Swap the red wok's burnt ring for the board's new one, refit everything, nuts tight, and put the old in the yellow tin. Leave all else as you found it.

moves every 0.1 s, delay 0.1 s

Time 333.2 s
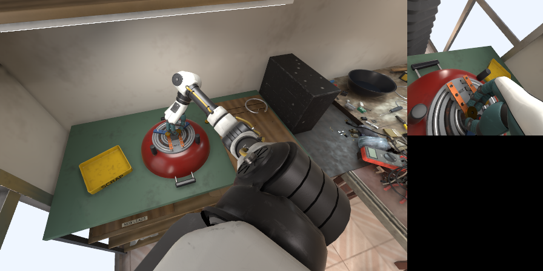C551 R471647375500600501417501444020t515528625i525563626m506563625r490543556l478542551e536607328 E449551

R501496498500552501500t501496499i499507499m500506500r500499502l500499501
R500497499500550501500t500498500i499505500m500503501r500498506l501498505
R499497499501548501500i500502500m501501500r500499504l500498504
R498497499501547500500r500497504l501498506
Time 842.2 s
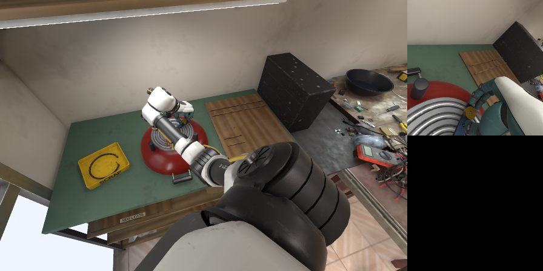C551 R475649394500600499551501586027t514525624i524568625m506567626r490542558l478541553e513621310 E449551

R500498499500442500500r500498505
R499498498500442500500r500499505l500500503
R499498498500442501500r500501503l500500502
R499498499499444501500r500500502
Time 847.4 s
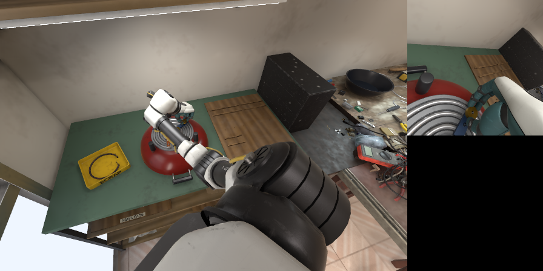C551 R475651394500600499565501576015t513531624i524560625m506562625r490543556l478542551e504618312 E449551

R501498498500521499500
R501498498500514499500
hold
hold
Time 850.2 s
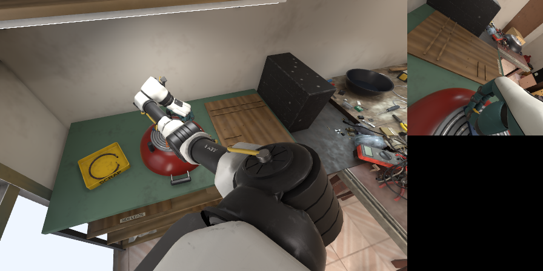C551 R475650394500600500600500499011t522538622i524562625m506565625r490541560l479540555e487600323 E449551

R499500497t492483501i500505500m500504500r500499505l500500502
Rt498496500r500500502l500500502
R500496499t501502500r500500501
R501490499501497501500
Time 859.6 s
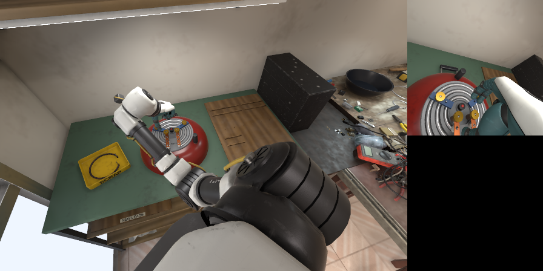C551 R456632374500600500531500595052t515513624i524580625m506580625r490540566l479539559e494623297 E449551

hold
hold
hold
hold
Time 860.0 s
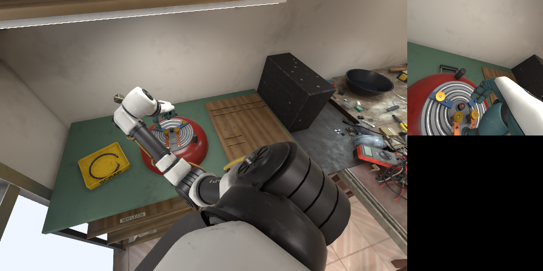C551 R456632374500600500531500595052t515513624i524580625m506580625r490540566l479539559e494623297 E449551

done
